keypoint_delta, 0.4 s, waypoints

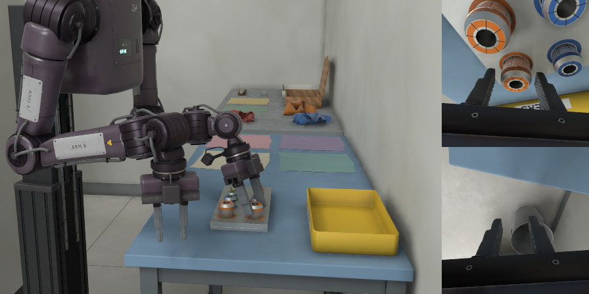R -97 419 1011, 2 100 0, 98 -2 18, 35. L 84 445 1245, 32 93 -20, 55 0 84, 54. Base. Camera 493, 0 23 97, 100 0 0

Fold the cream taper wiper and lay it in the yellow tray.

R515505494524503461531493521 L501442505499500498494501501 B500500500
